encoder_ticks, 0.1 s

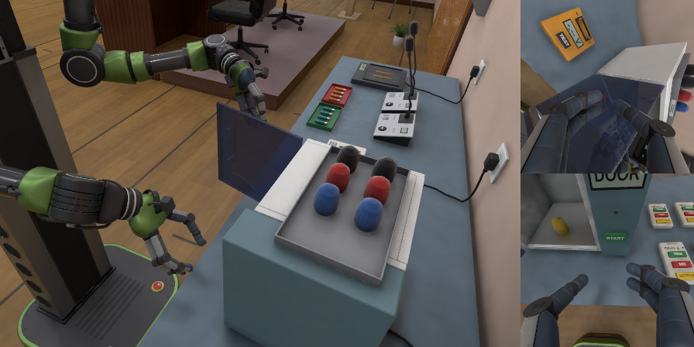R joints -10 -17 105 49 -51 58, 498 -90 918, 72 6 -69, 8 -100 0, 53, tips 0 -36 146, 12 35 147, -12 35 147. L joints 35 -16 116 82 -70 97, 486 273 1036, 63 -35 -70, 55 -44 71, 16, tips 0 17 145, 12 -16 147, -12 -16 147. Torso joints 751. Camera 769 -449 1481, -27 73 -63, 92 39 6
1934,1854,3242,2610,1466,2711,53,0,-36,146,12,35,147,-12,35,147,2451,1866,3362,2978,1252,3150,16,0,17,145,12,-16,147,-12,-16,147,751

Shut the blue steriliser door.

2025,1822,3269,2651,1407,2634,54,0,-36,146,12,35,147,-12,35,147,2451,1866,3362,2977,1252,3150,16,0,17,145,12,-16,146,-12,-16,146,751
